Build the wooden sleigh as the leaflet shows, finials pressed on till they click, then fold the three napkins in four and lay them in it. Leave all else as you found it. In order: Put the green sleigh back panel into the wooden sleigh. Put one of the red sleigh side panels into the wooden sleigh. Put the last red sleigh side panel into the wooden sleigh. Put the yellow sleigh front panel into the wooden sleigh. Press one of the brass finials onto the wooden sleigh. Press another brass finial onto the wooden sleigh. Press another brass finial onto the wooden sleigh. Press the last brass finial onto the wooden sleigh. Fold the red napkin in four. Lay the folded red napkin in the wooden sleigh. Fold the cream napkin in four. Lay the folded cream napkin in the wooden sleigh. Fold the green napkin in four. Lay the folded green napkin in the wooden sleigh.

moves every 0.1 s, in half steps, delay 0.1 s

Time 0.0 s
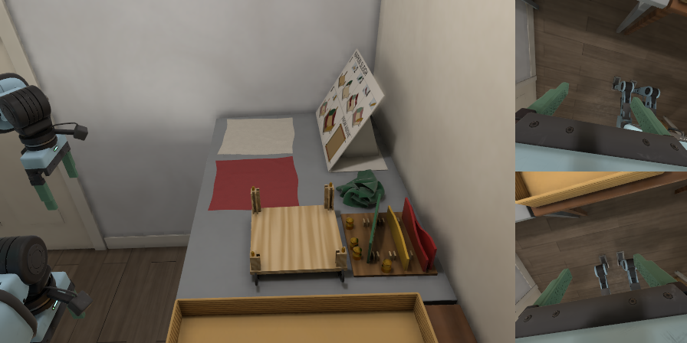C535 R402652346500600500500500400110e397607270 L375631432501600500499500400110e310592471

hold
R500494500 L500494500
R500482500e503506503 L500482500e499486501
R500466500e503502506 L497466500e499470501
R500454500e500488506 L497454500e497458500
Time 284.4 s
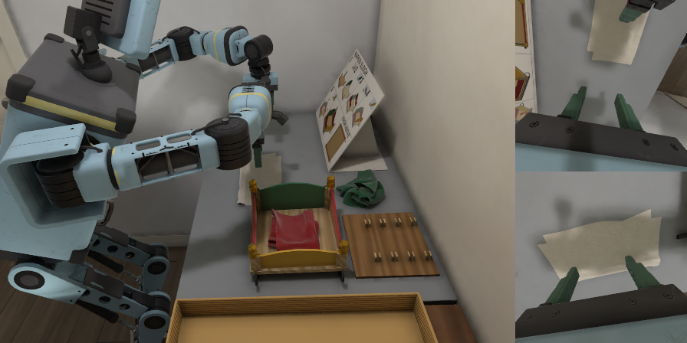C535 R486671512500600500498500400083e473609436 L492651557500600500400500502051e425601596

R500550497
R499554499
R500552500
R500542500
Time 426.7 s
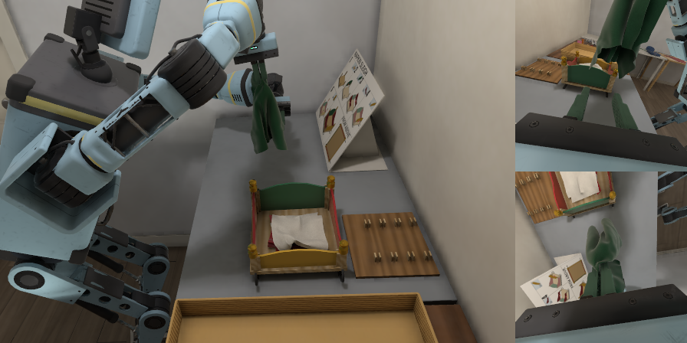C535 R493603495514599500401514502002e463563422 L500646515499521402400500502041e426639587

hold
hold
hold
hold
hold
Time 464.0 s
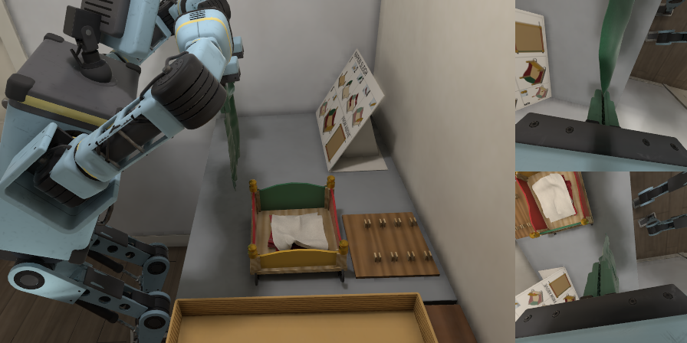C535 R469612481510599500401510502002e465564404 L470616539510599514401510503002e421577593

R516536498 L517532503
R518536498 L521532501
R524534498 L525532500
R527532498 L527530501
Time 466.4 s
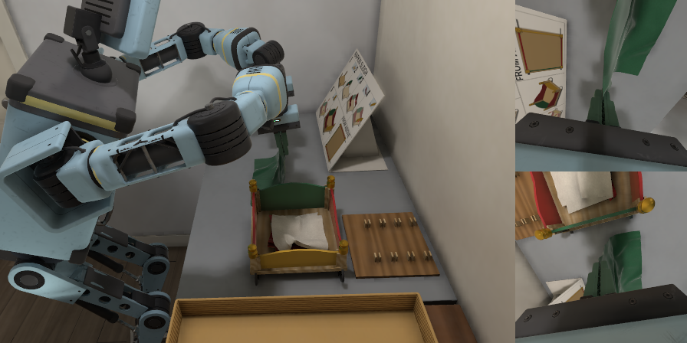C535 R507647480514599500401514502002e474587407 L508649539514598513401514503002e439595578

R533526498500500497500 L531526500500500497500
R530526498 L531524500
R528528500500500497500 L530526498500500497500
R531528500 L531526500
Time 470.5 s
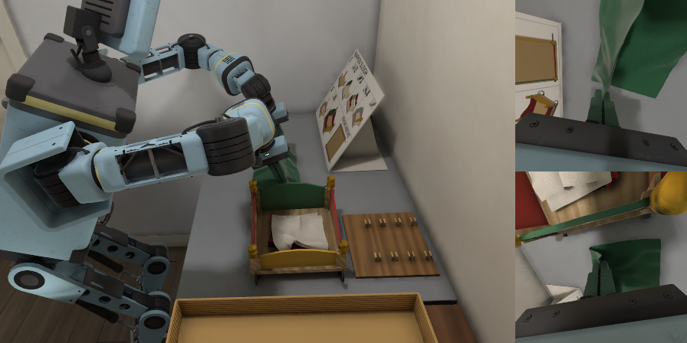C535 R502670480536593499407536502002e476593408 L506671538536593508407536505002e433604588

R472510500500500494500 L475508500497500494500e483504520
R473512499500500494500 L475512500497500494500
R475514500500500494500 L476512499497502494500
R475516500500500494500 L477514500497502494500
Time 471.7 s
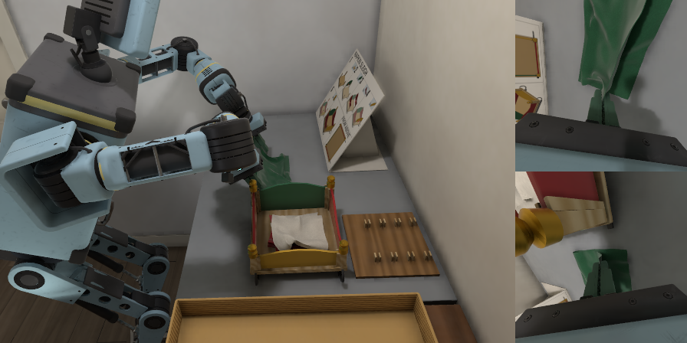C535 R486680480547588499412547502002e476596414 L491680538548588503412548504002e424611598

R482518502 L484516499499500496500
R486514500500500497500 L487514499
R490510499 L492510500499500499500
hold
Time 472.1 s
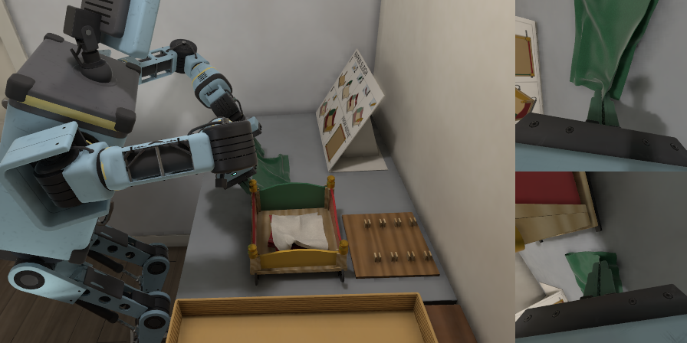C535 R483683481549587499413549502002e477599416 L489683538549587502413549503002e422613599

hold
R500500500 L500500500
hold
L497500500
R499502501 L494500500
R496502501500500500518 L489502500500500500518
hold
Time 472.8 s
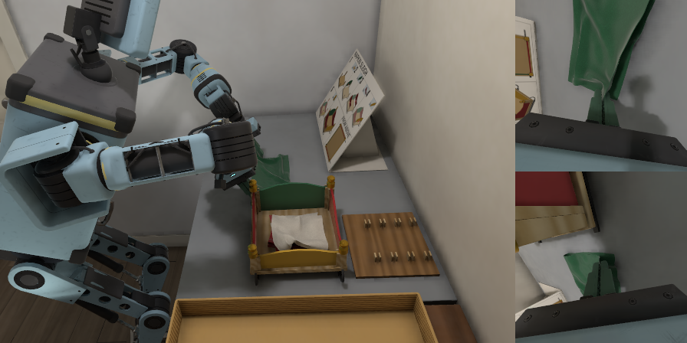C535 R483683481549587499413549502002e477599416 L488683538550587502413549503003e421613600

hold
hold
hold
hold
R494490500 L497496500
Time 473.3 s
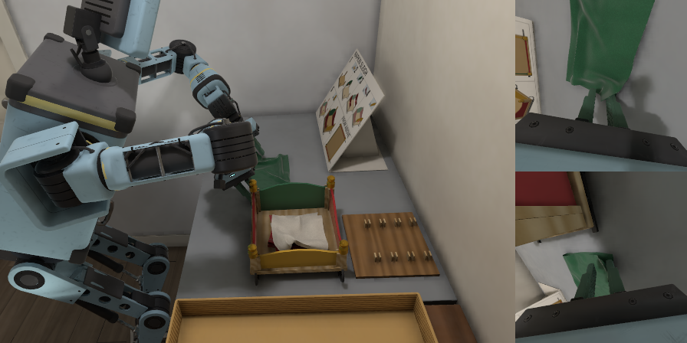C535 R482684481549587499413549502020e477599416 L487684538550587502413549503020e421613600

R486480500500498500503 L494490500
R479464502500496503500 L490484502499500501500e494484506
R473454505499492507505 L487480502497500503503
R482452513499484510500e494460492 L487476502497500506500e493490504
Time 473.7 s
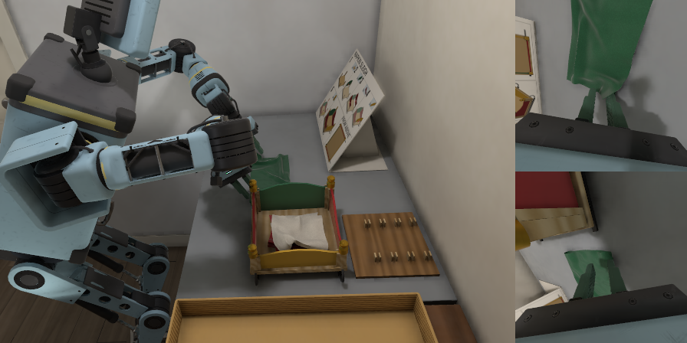C535 R479678481548588500412548500027e476594415 L485681538549587502413549503020e420611601

R493460518496476513505 L487474502497500506500e493486504
R505468521496472513500 L489472503499500507500e492478509
R510476521496470513505 L490474504499500507500e492478509
R512478522496470513500 L493474507497500509500
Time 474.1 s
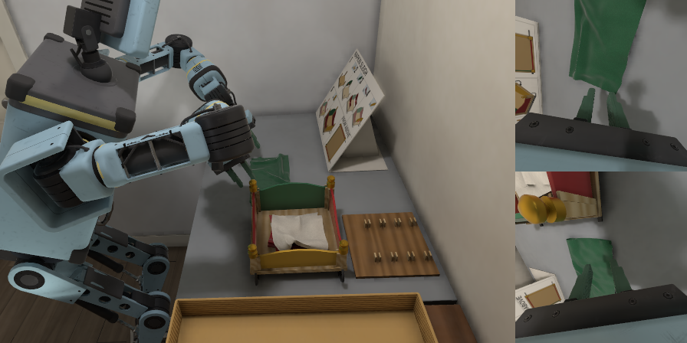C535 R478670485540592506410540483037e475589413 L483675539545589500411545502023e418607602

R512478522496470513504 L494474509499500510503
R510480521497470511500 L499472510500500511500
R512482520497470511505 L500474511500500511500
R512480520494470511500 L503474511500500511500
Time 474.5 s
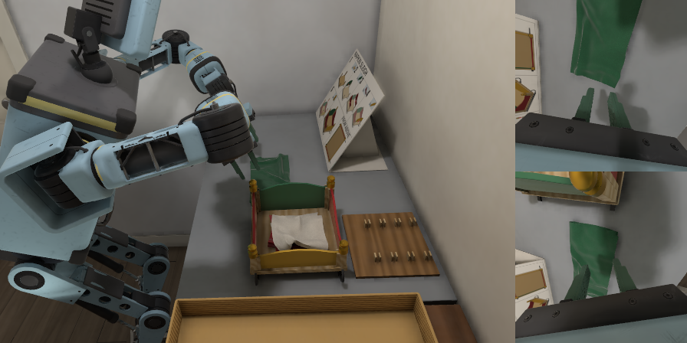C535 R480665489530595511413532462046e475588411 L482670541538592500408538502026e417603603

R510482521494470511504 L506476514500500511500
R512484522496470510500 L506476514502500513500
R514488520496470510505 L506476514500500514503
R514492520494468509500e500500514 L507476513499500513500
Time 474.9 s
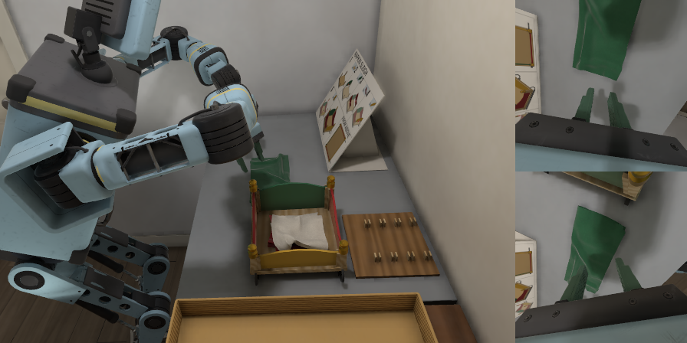C535 R483662494520597513422523442055e475589412 L483664544530595500405530502026e418600602

R516496518493468507504e500502520 L509478514500500511500
R516500518493468504500 L509480517500500511500
R516506518493468504504 L510482515500500511503
R517506517494468503500 L512480517500500511500
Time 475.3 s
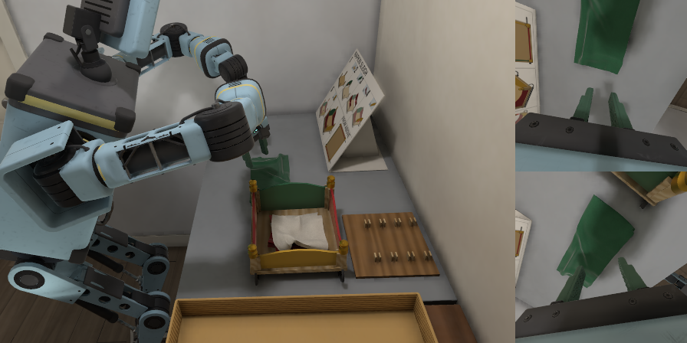C535 R486661498512599511437516424063e475590417 L484660547521598499402521502032e419598601

R517504517494470503505 L514480517500500511500
R516504518492470503500 L514482517502500510500
R516504518492468503504 L516484515502500510504
R516506518494468503500 L517486517502500510500
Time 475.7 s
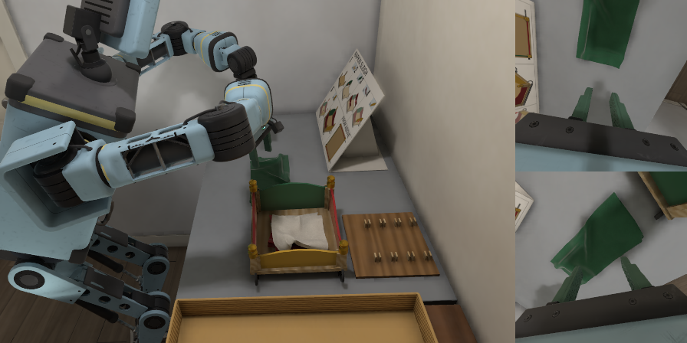C535 R490662502507599508456510411072e475593423 L487656550513599500401513502036e421596599

R517506517494468503504 L517486517500500508500
R517504517493468504500 L517486517500500508500
R517504517492470503504 L519486518500500508504
R517506517493470502500 L517486517500500508500
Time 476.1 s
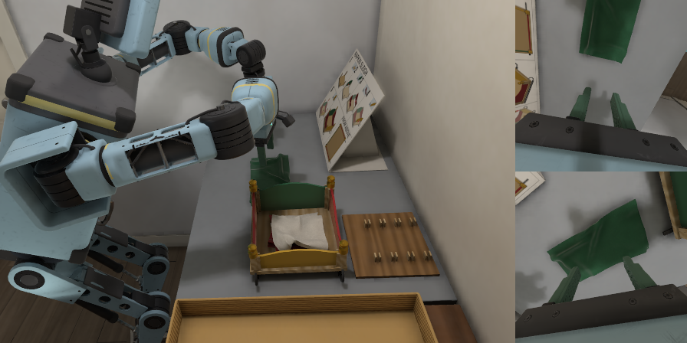C535 R493663505502600504478505402080e474597430 L491653554506600500400506502040e424595597

R516504515494472503500 L516488515500500508500
R511502511496478501500 L511490511
R509502508497486500500 L509494508501500504500
R506502503499494501500
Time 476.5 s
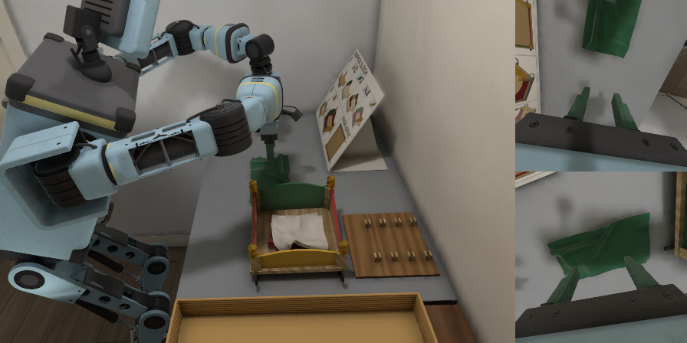C535 R496664508501600501497501400080e473599435 L494650557501600500400501502040e426595594

R501502501499498501503
hold
hold
hold
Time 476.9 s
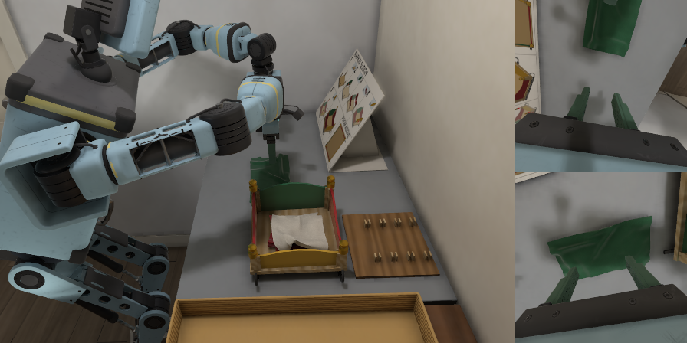C535 R497664509500600500499500400083e473599436 L494650557500600500400500502040e426595594

hold
R500506500
R497516500
R496528501
R496536501
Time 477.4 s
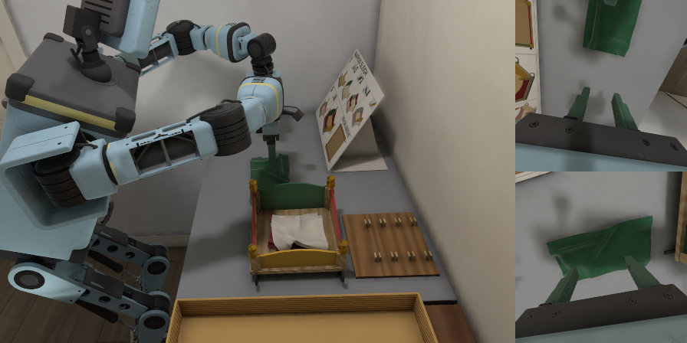C535 R496666509500600500498500400083e473601436 L494650557500600500400500502040e426595594

R496540501
R494542500
R494544500501500499500
R494544500
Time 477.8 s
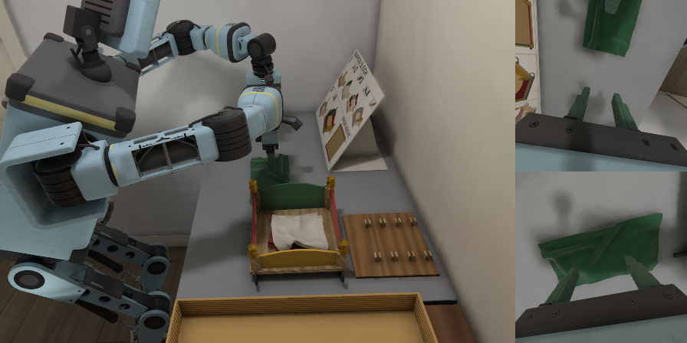C535 R495675509500600500498500400083e473606436 L494650557500600500400500502040e426595594

R496542501
R496538501
R496530501
R497520500
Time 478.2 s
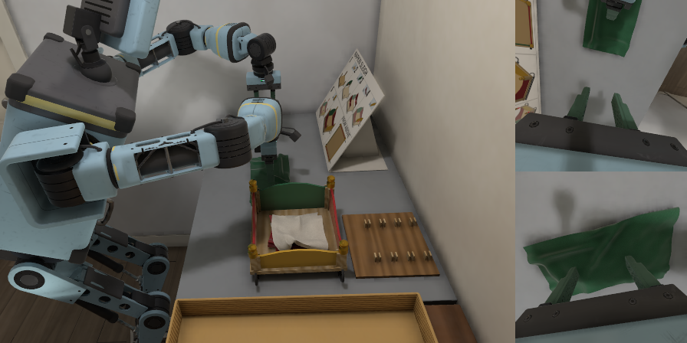C535 R494684509500600500498500400083e473610437 L494650557500600500400500502040e426595594

R499510501
hold
R500500500
hold
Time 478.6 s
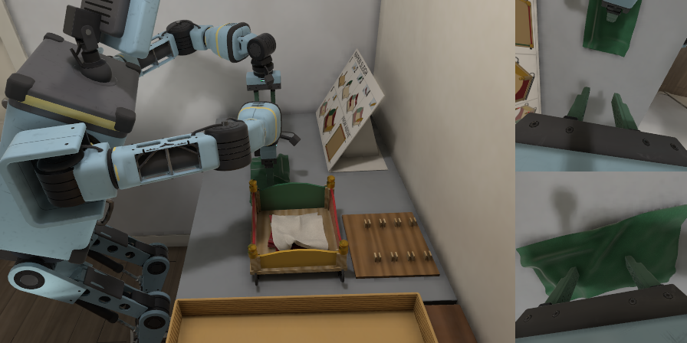C535 R494686509501600500498500400083e473611437 L494650557500600500400500502040e426595594

hold
R500504500
R500506500
R500508500
R500508500
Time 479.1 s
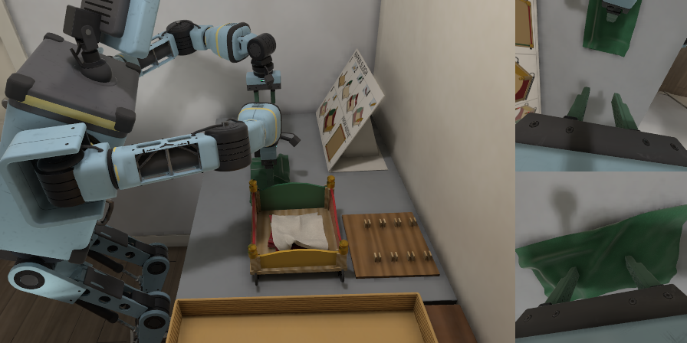C535 R494687509501600500498500400083e473611437 L494650557500600500400500502040e426595594

R500510500
R500510500
R500508500500500500497
R500508500500500500508
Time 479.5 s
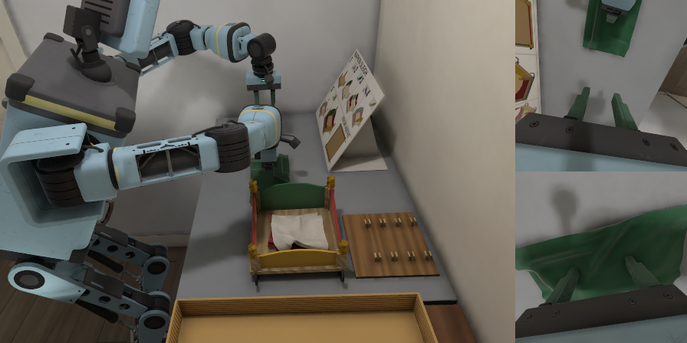C535 R494688509501600500498500400083e473612438 L494650557500600500400500502040e426595594

hold
R500510500500500500490
R500508500500500500490
R499508499500500500490
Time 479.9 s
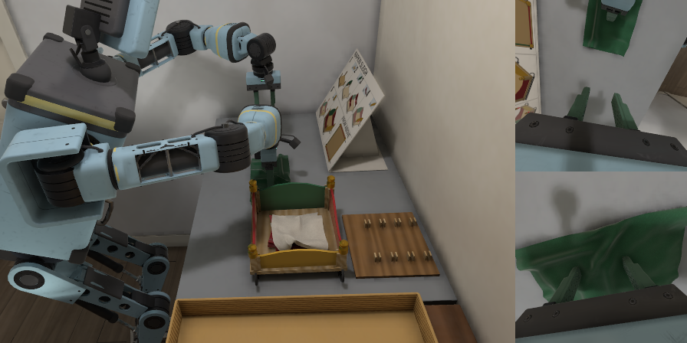C535 R494688509501600501498501400071e473613438 L494650557500600500400500502040e426595594

hold
R500508500500500500509
hold
hold
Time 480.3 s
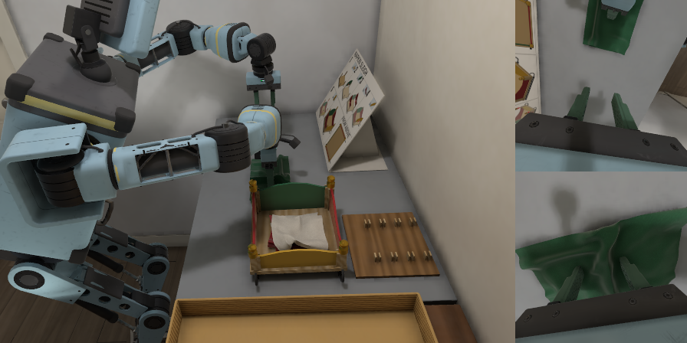C535 R494688510501600501498501400073e473613438 L494650557500600500400500502040e426595594

hold
R500508497499500501490
R500508497499500501490
hold
R499508499500500500500
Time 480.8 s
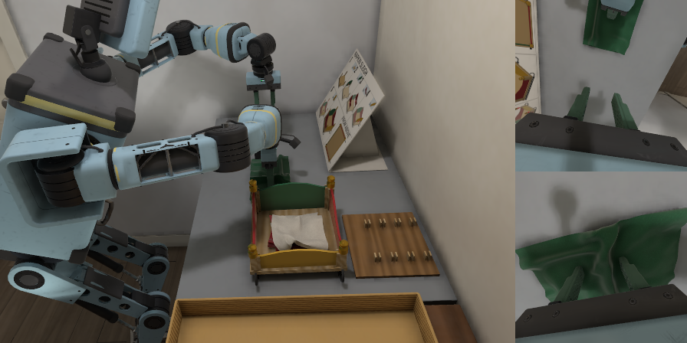C535 R494688510500600500498500400064e473613438 L494650557500600500400500502040e426595594

R499508499500500500490
R499508499500500500490
R501508499500500500504
hold
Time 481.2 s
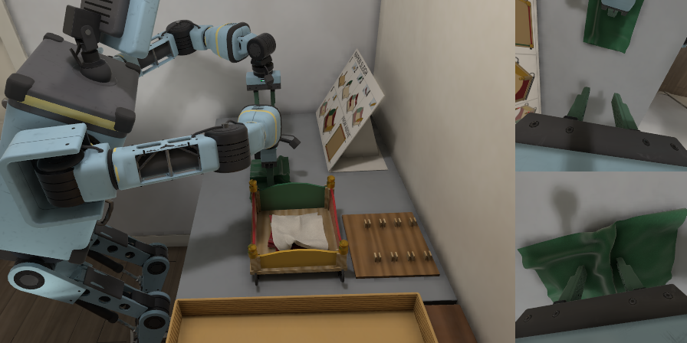C535 R494688509501600501498501400054e473613438 L494650557500600500400500502040e426595594

R499508499499500501490
R499508499500500500490
hold
hold
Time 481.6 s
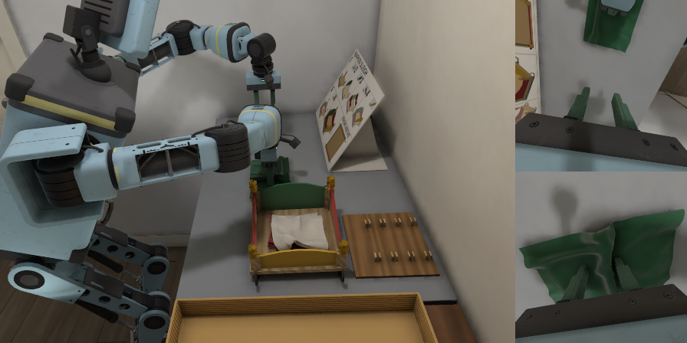C535 R494688510501600501498501400048e473613438 L494650557500600500400500502040e426595594

R500510500499500501490
R499508499499500501490
R500508497
R500508497500500500503
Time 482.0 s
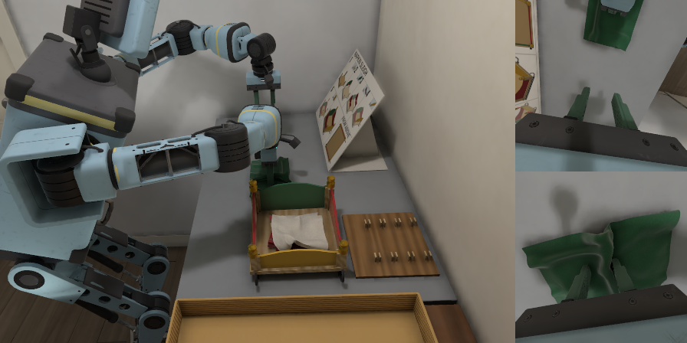C535 R494688510500600500498500400038e473613438 L494650557500600500400500502040e426595594

R500508497500500500492
R500508497500500500490
hold
hold
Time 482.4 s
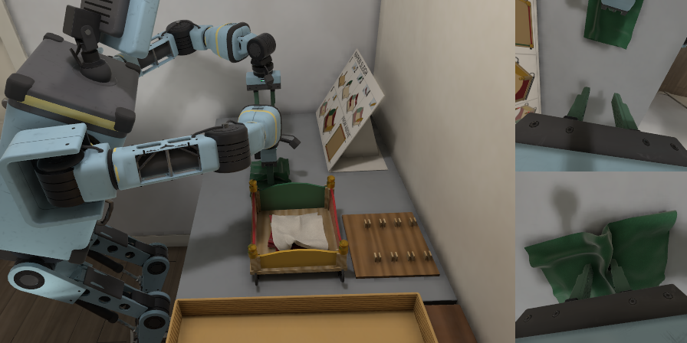C535 R494688509501600501498501400031e473613438 L494650557500600500400500502040e426595594

R500508500499500501490
R500508500500500500490
R499508499500500500497
R500510497500500500503
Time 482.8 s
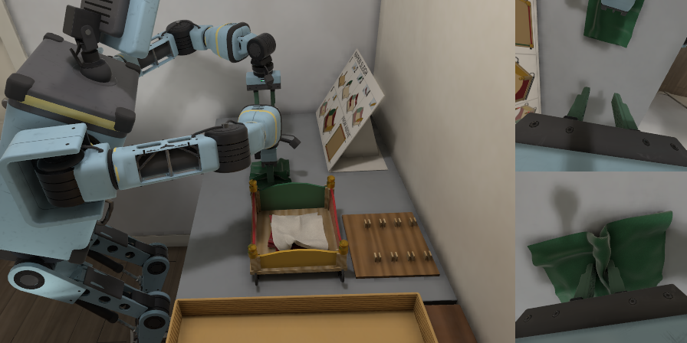C535 R494688510501600501498501400024e473613438 L494650557500600500400500502040e426595594

R500508497499500501490
R500508497499500501490
hold
hold
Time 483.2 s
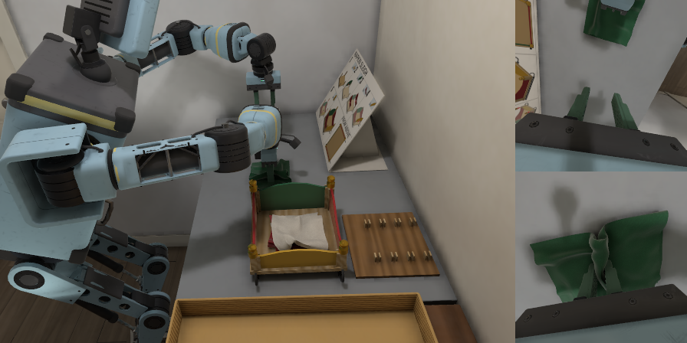C535 R494688509500600500498500400014e473613438 L494650557500600500400500502040e426595594

R500510500500500500493
R500508500500500500493
R499508499
hold
hold
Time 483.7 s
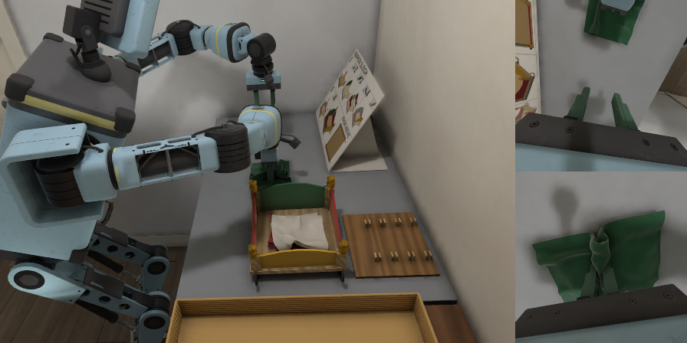C535 R494688509500600500498500400008e473613438 L494650557500600500400500502040e426595594

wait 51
R500502500
hold
hold
R499500499
R499498499
R500496500
hold
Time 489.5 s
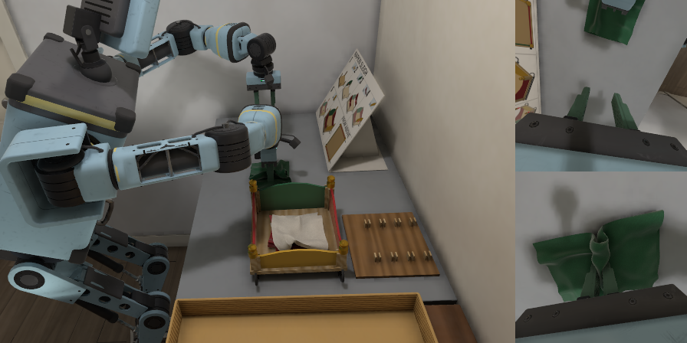C535 R494688509500600500498500400008e473612438 L494650557500600500400500502040e426595594

hold
hold
R500496500
R500490500
R500482500
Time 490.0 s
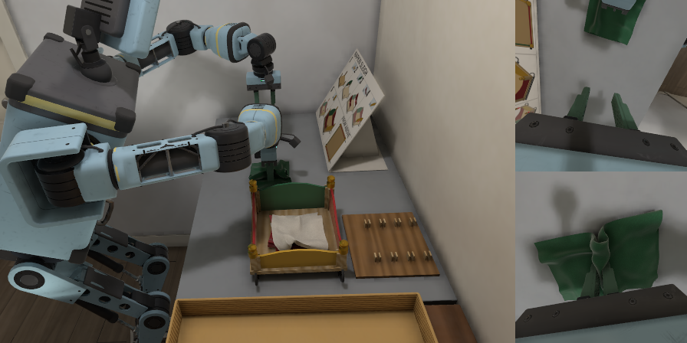C535 R494687509500600500498500400008e473612437 L494650557500600500400500502040e426595594

R500476500
R500474500500498500500
R500474500
R500480500
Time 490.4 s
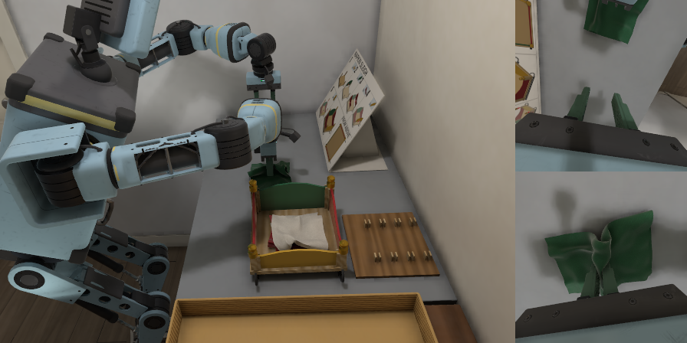C535 R494681509500600500499500400007e473609437 L494650557500600500400500502040e426595594

R500486500
hold
hold
hold
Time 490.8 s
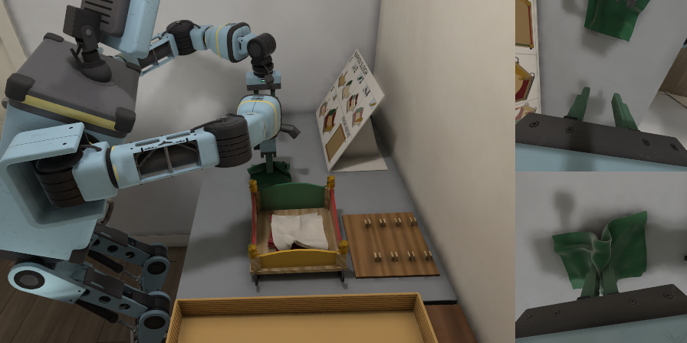C535 R494679509500600500499500400007e473608436 L494650557500600500400500502040e426595594

R503494500
R503486500
R500476500
R500470500
R501466499499502501500
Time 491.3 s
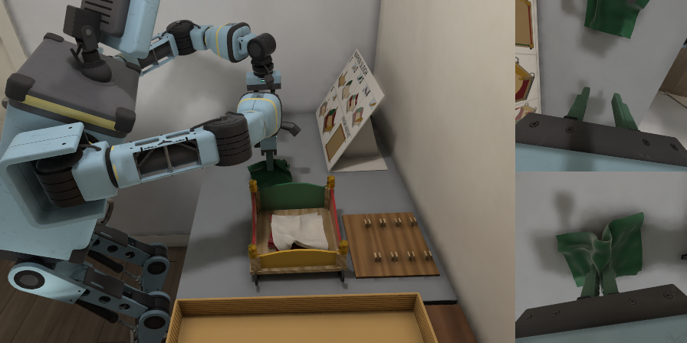C535 R494676509500600500499500400007e473605436 L494650557500600500400500502040e426595594

R503464500
R503464500
R503468500
R501476499
